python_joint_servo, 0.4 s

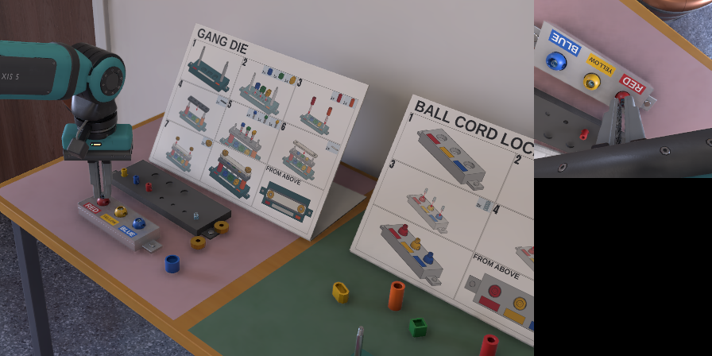R joints 10 -9 121 0 68 -39, 529 -84 49, 0 0 -100, -48 88 0, 6. Camera -413 -825 837, 77 35 -54, 43 -90 3
arm.servo_j([0.178, -0.165, 2.113, 0.002, 1.194, -0.680])
arm.gripper.move(0.006)

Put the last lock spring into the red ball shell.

arm.servo_j([0.175, -0.166, 2.119, -0.005, 1.185, -0.674])
arm.gripper.move(0.026)
